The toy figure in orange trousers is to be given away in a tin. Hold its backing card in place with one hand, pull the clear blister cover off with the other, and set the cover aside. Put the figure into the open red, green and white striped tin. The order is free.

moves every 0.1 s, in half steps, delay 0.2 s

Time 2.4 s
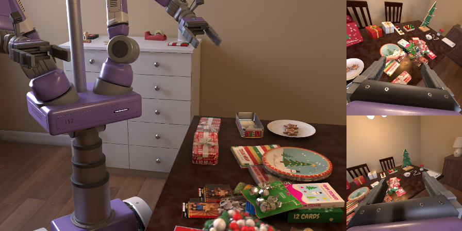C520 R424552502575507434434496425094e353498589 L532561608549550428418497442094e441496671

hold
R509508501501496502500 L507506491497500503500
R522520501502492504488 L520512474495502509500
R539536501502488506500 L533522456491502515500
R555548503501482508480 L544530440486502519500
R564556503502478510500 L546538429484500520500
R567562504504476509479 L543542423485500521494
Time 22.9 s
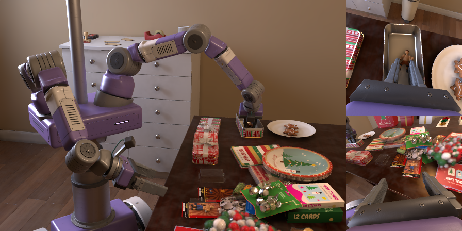C520 R492639497582549529533500406094e410566529 L583658655509582556599500484026e523559629

L500500500500500500510
hold
hold
hold
L499498498
L499482498
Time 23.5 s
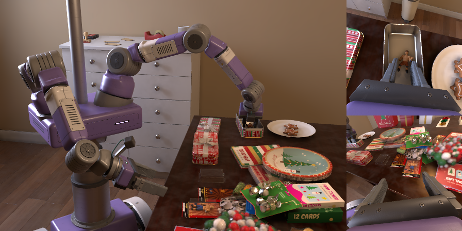C520 R492639497582549529533500406094e410566529 L583658655509582556599500484036e523559629

L500462496
L499442492
L496432486500500500516
L497434484
L497442482500500500536
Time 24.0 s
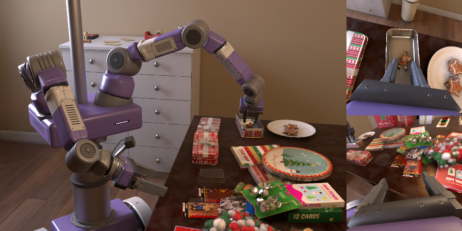C520 R492639497582549529533500406094e410566529 L583648654510582556599500484036e520551630

L497450482
L497454482500500500540
L497458484500500500534
L497464484500500500527
L499474487
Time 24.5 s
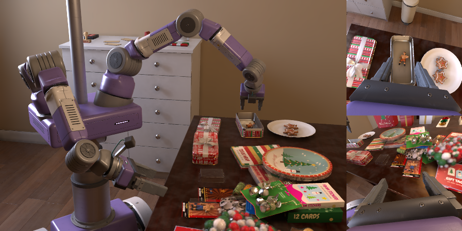C520 R492639497582549529533500406094e410566529 L582632649510582556599500483082e515543630

L500482494
L501490497
hold
hold
hold
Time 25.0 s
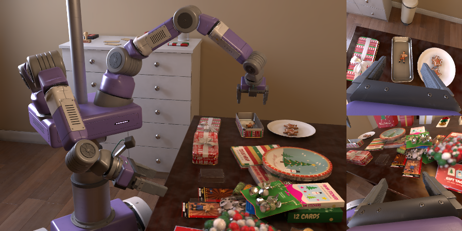C520 R492639497582549529533500406094e410566529 L582628647510582556599499483094e514541630

hold
hold
hold
hold
hold
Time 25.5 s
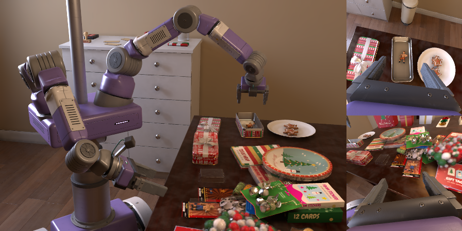C520 R492639497582549529533500406094e410566529 L582628647510582556599500483094e514541630

hold
hold
hold
hold
hold
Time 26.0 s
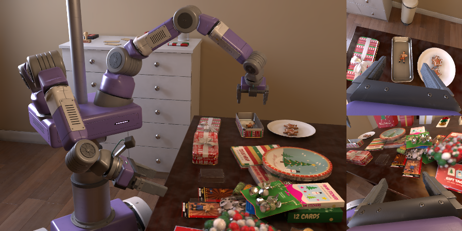C520 R492639497582549529533500406094e410566529 L582628647510582556599500483094e514541630

done
